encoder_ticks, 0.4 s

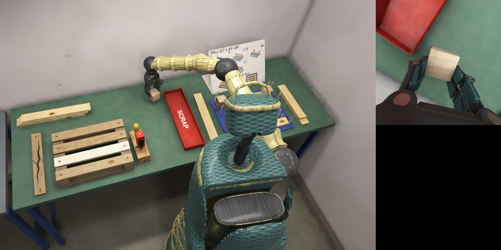R joints 105 -12 49 57 -52 -64 26, 842 259 105, 1 -1 -100, -49 87 -1, 54. Torso joints 723. Base. Camera -475 368 1568, 57 -16 -81, -17 -98 7
3238,1911,2609,2702,1462,1315,2342,54,723,0,0,2048

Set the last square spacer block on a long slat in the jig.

3325,2010,2612,2855,1466,1332,2358,42,722,0,0,2048
